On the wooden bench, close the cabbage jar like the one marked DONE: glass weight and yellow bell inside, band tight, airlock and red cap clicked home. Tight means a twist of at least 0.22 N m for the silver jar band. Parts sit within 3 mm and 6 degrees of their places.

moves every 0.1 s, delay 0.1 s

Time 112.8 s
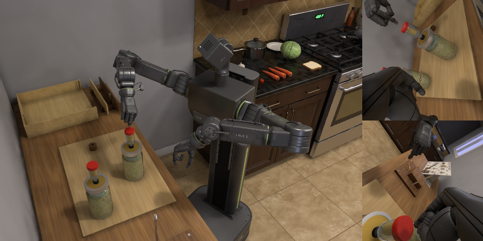C537 R446699508473595484543497410000t518537567i515538604m505537562r491533556l482533550e432675607 L500716467488595470593500463024t513486604i513435606m506464562r492466555l482467550e600675458

Ri499501501e504490496
R501499501501501504500
hold
R501499501500500501500i500502501
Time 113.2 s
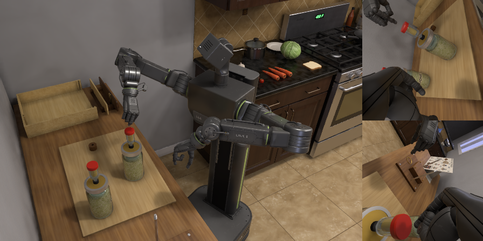C537 R446699508465593486542502409000t518537567i515539604m505537562r491533556l482533550e434672605 L500716467488595470593500463024t513486604i513435606m506464562r492466555l482467550e600675458

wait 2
R501500501t500500502i499502501
Rt499499515i498514503
Rt497484532i497531503
Rt496465534i499542499
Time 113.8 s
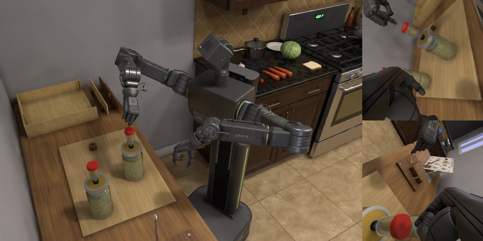C537 R446699508465593486542502409000t517537571i514543606m505537562r491533556l482533550e434671605 L500716467488595470593500463024t513486604i513435606m506464562r492466555l482467550e600675458

Rt496456521i500536496
Rt498468507
Rt499482499
hold
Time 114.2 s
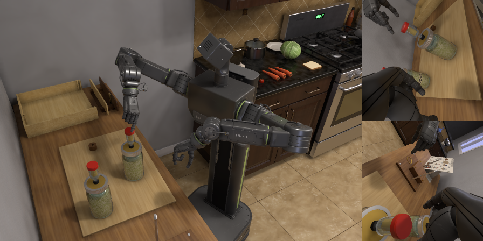C537 R446699508465593486542502409051t513497605i513586605m505537562r491533556l482533550e434672605 L500716467488595470593500463024t513486604i513435606m506464562r492466555l482467550e600675458

Rt500497499
hold
R501505501t500508501i500494502
R501514501t500514501i500489501
R501521502t500514501i500488501
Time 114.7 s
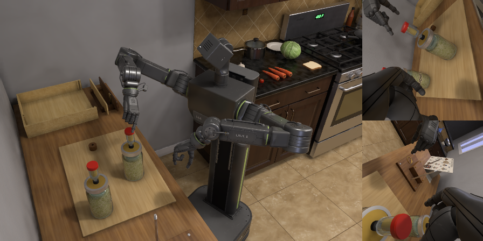C537 R446699508465593486542502409058t513492604i513588604m505537562r491533556l482533550e434672605 L500716467488595470593500463024t513486604i513435606m506464562r492466555l482467550e600675458

R500524502t500505500i500489500
R501521502t500504500i500496500
Rt500503500
R501506501t500509500i500495500m500500499r500501499l501500499
